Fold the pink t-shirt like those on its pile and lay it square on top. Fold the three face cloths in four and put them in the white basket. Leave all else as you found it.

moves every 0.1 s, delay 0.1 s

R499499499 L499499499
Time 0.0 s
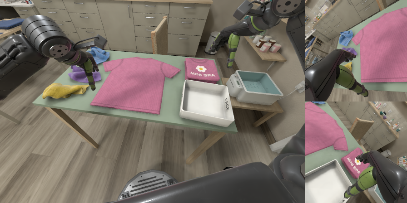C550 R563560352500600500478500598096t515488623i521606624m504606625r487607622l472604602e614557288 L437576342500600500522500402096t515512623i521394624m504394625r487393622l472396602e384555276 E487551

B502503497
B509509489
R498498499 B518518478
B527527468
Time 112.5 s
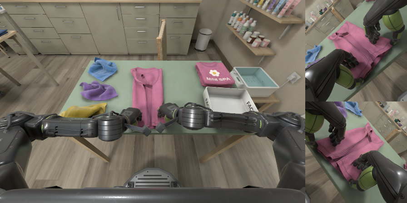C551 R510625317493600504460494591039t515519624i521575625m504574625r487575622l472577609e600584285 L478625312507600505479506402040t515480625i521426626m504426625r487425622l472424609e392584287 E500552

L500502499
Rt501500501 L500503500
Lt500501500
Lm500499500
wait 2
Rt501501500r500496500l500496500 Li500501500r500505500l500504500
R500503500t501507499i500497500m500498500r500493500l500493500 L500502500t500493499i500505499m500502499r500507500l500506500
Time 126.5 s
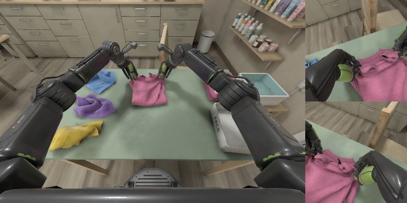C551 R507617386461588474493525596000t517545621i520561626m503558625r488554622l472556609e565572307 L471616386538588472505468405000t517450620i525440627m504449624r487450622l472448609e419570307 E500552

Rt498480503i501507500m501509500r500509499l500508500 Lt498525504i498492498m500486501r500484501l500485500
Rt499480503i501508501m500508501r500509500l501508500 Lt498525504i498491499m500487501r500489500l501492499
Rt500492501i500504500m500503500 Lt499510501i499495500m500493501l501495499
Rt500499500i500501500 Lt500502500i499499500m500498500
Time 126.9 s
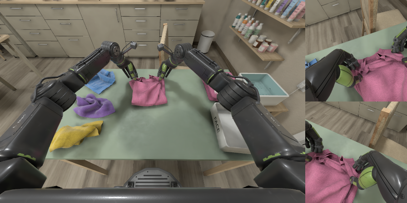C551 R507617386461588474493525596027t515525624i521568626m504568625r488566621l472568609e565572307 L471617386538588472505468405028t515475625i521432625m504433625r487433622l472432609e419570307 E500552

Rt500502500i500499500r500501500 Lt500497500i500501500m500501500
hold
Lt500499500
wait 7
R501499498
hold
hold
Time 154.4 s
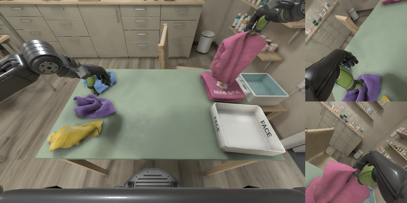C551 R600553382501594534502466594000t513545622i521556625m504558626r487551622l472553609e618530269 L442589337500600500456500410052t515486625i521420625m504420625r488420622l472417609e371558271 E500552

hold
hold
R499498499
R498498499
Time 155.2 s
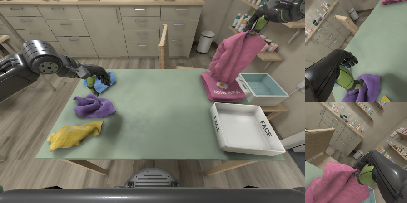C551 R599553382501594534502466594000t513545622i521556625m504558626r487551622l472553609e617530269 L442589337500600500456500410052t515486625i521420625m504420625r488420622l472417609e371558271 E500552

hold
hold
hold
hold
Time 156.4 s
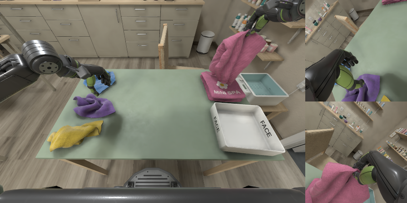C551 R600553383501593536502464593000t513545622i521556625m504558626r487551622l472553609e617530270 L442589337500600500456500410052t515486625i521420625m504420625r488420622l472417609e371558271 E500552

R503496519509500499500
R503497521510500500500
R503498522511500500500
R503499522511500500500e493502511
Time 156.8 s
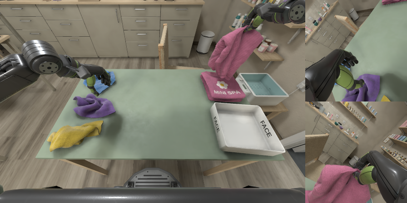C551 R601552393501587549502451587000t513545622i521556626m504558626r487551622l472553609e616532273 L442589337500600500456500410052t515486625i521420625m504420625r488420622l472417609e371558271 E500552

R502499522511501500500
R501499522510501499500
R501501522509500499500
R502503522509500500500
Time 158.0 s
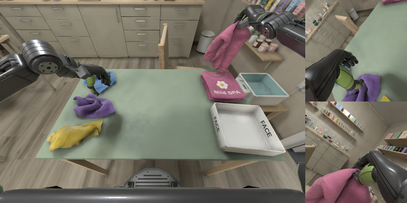C551 R603555414502571570502430571000t513545622i521556625m504558626r487551622l472553609e607539287 L442589337500600500456500410052t515486625i521420625m504420625r488420622l472417609e371558271 E500552

hold
hold
hold
R500502497
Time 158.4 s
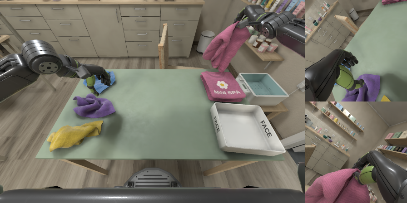C551 R603555414502571570502430571000t513545622i521556625m504558626r487551622l472553609e607539287 L442589337500600500456500410052t515486625i521420625m504420625r488420622l472417609e371558271 E500552

R499506496
R499511495501500499500
R499513494
R500515491500500500500
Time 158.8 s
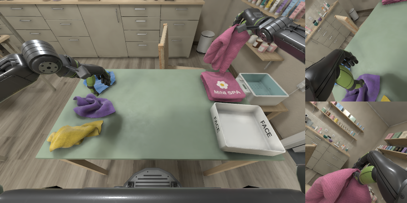C551 R603558413502571571502429571000t513545622i521556625m504558626r487551622l472553609e608542286 L442589337500600500456500410052t515486625i521420625m504420625r488420622l472417609e371558271 E500552

R499513488499500500500
R499513485
R499512484499500500500
R500512483498500500500
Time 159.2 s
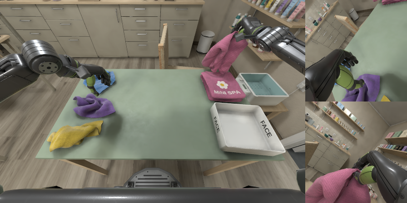C551 R603565408502571570502430571000t513545622i521556625m504558626r487551622l472553609e612549282 L442589337500600500456500410052t515486625i521420625m504420625r488420622l472417609e371558271 E500552

R499510482
R499510482499500500500
R499510482498500500500
R499510482
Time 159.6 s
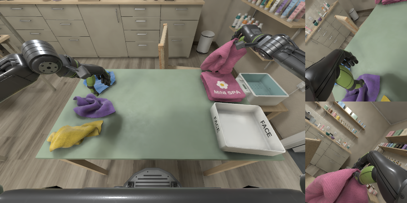C551 R603570402502573569502431572000t513545622i521556625m504558626r487551622l472553609e617553276 L442589337500600500456500410052t515486625i521420625m504420625r488420622l472417609e371558271 E500552

R499509482499499500500
R499510482498499500500
R499509482
R499508482499500500500
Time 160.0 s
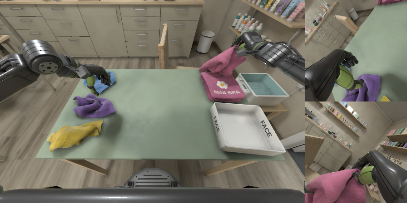C551 R603575393502575567501433575000t513545622i521556625m504558626r487551622l472553609e620555269 L442589337500600500456500410052t515486625i521420625m504420625r488420622l472417609e371558271 E500552

R499509482498500500500
R499508483
R499506484499500500500
R500504487
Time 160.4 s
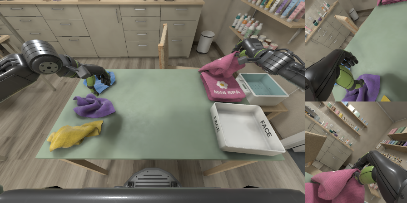C551 R602579386502576565501435576000t513545622i521556625m504558626r487551622l472553609e623557263 L442589337500600500456500410052t515486625i521420625m504420625r488420622l472417609e371558271 E500552

R499502491499500500500
hold
R499499498
hold
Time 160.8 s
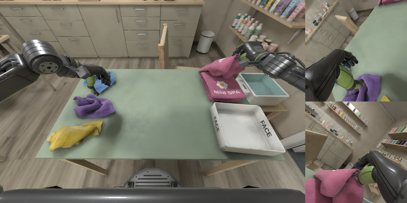C551 R602581383502576564501436576000t513545622i521556625m504558626r487551622l472553609e624557260 L442589337500600500456500410052t515486625i521420625m504420625r488420622l472417609e371558271 E500552

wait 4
R499499499
R497499499 B500498500
R496499499e500496501 B500497500
R496499499e499497503 B500496500
R496498499 B500495500
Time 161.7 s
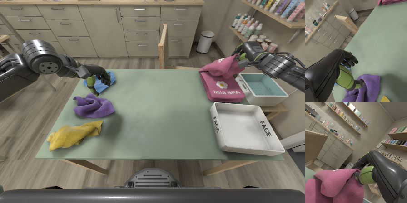C551 R601581383502576564501436576000t513545622i521556625m504558626r487551622l472553609e625556260 L442589337500600500456500410052t515486625i521420625m504420625r488420622l472417609e371558271 E500552

R493499499 B500494500
R493499499 B500493500
R492498499 B500492500
R491498499 B500491500
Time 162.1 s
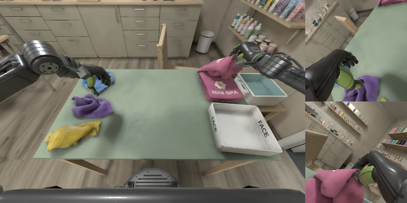C551 R599581383502576564501436576000t513545622i521556625m504558626r487551622l472553609e624557261 L442589337500600500456500410052t515486625i521420625m504420625r488420622l472417609e371558271 E500552

R490499499 B500490500
R490499499 B500490500
R489499499 B500489500
R487499499 B500488500
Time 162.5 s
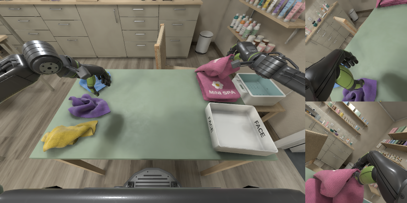C551 R595581383502576564501436576000t513545622i521556625m504558626r487551622l472553609e623558262 L442589337500600500456500410052t515486625i521420625m504420625r488420622l472417609e371558271 E500552

R486498499 B500487500
R487498499 B500486499
R486499499 B500486499
R485499499 B500485500
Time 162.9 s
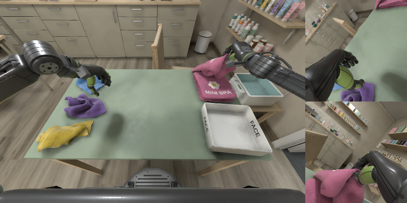C551 R590581383502576564501436576000t513545622i521556625m504558626r487551622l472553609e624559264 L442589337500600500456500410052t515486625i521420625m504420625r488420622l472417609e372558271 E500552

R484499499 B500485500
R484499499 B500485500
R484499499 B500484500
R483498499 B500483500
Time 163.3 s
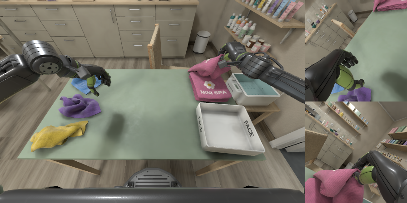C551 R583581383502577564501436576000t513545622i521556625m504558626r487551622l472553609e622560267 L442589337500600500456500410052t515486625i521420625m504420625r488420622l472417609e372558271 E500552

R484499499e496499508 B500483500
R483499499 B500483500
R483498499 B500483500
R483498499 B500483500
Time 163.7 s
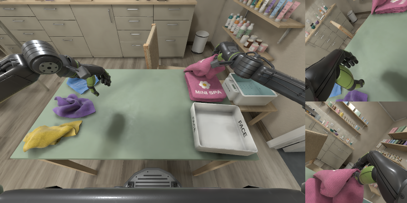C551 R575581383502577564501436576000t513545622i521556625m504558626r487551622l472553609e619560270 L442589337500600500456500410052t515486625i521420625m504420625r488420622l472417609e371558271 E500552

R483499499 B500483500
R483499499 B500483499
R483499499 B500483499
R483498499 B500484500
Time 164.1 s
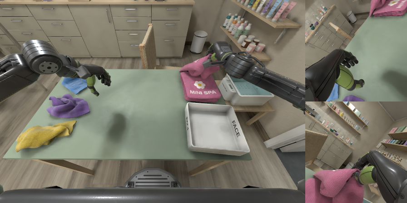C551 R568581383502577564501436576000t513545622i521556625m504558626r487551622l472553609e617561274 L442589337500600500456500410052t515486625i521420625m504420625r488420622l472417609e371558271 E500552

R483498499 B500484500
R483499499 B500484500
R484499499 B500484500
R486499499 B500485500
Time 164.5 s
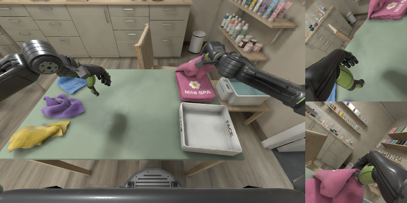C551 R561581383502576564501436576000t513545622i521556625m504558626r487551622l472553609e614563278 L442589337500600500456500410052t515486625i521420625m504420625r488420622l472417609e371558271 E500552

R486499499e493499509 B500485500
R486499499 B500486500
R486498499 B500486500
R487498499 B500487500
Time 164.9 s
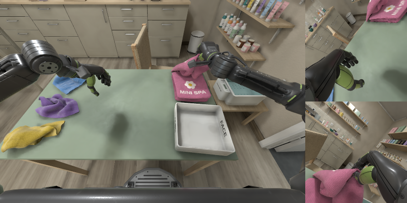C551 R554581383502576564501436576000t513545622i521556625m504558626r487551622l472553609e611563282 L442589337500600500456500410052t515486625i521420625m504420625r488420622l472417609e371558271 E500552

R488498499 B500488500
R489499499 B500489500
R489499499 B500489500
R490499499 B500490500
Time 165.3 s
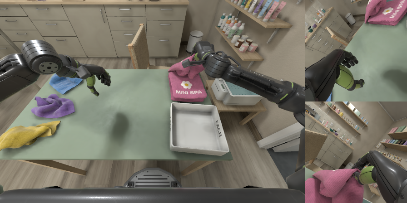C551 R550580383502577564501436577000t513545622i521556625m504558626r487551622l472553609e609564285 L442589337500600500456500410052t515486625i521420625m504420625r488420622l472417609e372558271 E500552

R492499499 B500491499
R492499499 B500492499
R493498499 B500493500
R494498499 B500494501
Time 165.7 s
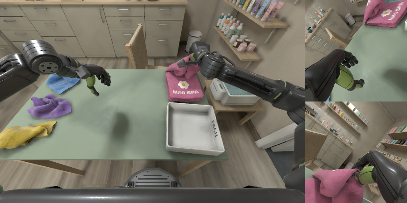C551 R545581384502577564501436577000t513545622i521556625m504558626r487551622l472553609e606564287 L442589337500600500456500410052t515486625i521420625m504420625r488420622l472417609e372558271 E500552

R495498499 B500495500
R496499499 B500497500
R498499499 B500498500
R498499499 B500498500
